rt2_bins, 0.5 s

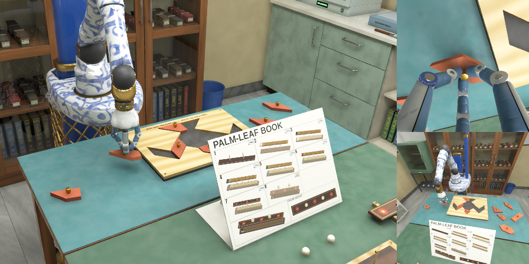R 481 -48 76, 1 0 -100, 83 56 0, 8, tips 0 -9 146, 12 7 146, -11 7 146. Base. Camera 1629 -527 849, -72 48 -50, 53 85 4

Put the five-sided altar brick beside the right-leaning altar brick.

0 121 167 136 128 129 193 243 128 128 128 128 128 128 128 128 128 128 128 128
